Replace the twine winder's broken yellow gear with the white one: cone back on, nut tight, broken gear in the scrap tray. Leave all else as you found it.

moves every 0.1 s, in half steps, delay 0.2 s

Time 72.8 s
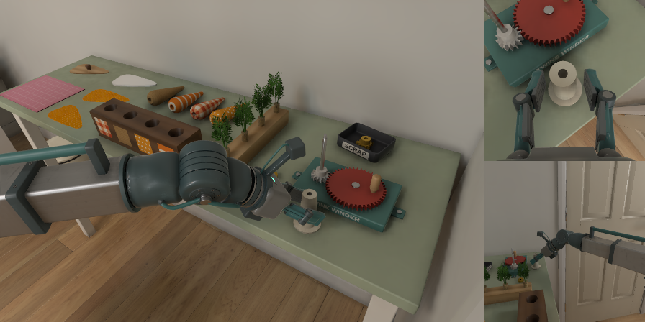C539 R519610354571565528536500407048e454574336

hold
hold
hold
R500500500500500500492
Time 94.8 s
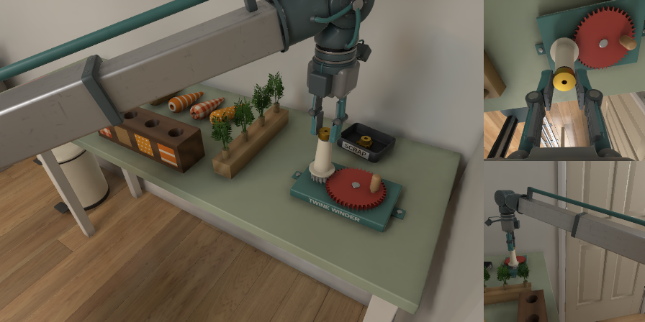C539 R530587380500600500566500425026e507535374

hold
hold
hold
R500502500500500500510
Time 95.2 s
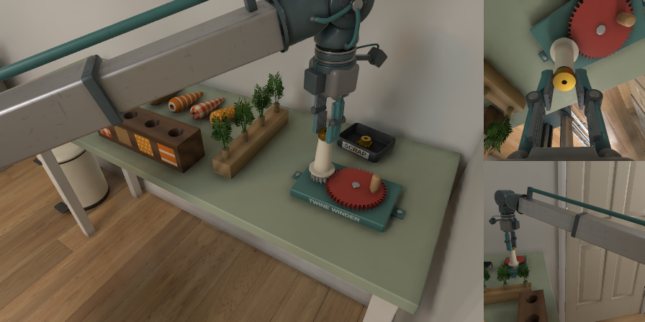C539 R530587380500600500546500411026e507535374

R500502500500498500507
hold
R500500500
R500498500500492500500
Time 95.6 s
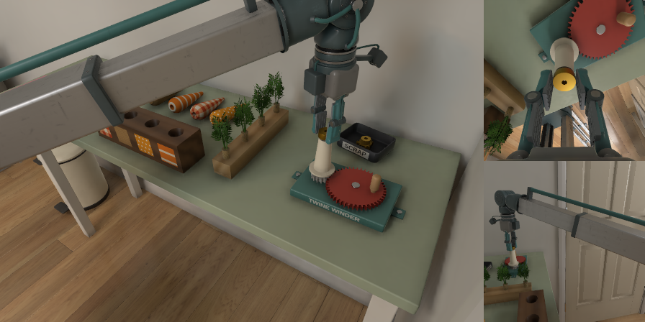C539 R530587380500600500546500411033e507535374

R500498500500454500500
R500500500500410500500
R500500500500376500500
R500500500500360500500
